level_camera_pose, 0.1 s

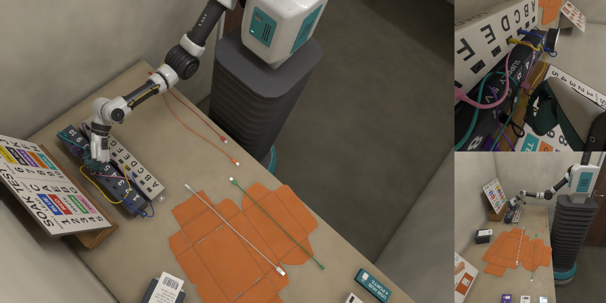R -383 1113 407, -71 55 -43, 59 14 -80, 0, tips 18 38 106, 19 52 108, 6 44 68, -10 42 60, -21 40 55. Base. Camera 2041, 10 91 40, 99 -11 0
R404778352429555457559514420000t500500500i500500500m500500500r500500500l500500500 B500500500

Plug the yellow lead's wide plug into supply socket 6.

R405779352426547452559512421000t500504498i501496498
